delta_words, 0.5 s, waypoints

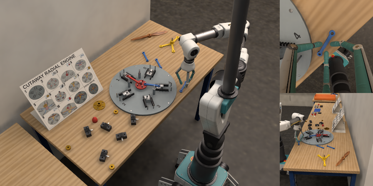R 277 1315 1212, -1 100 0, 88 1 -47, 27, tips 0 -20 199, 17 10 199, -17 10 199. Base. Camera 1346, 0 76 65, 100 1 0

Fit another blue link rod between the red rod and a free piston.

R down 22 close 1t500500500i500500500m500500500 B500500500
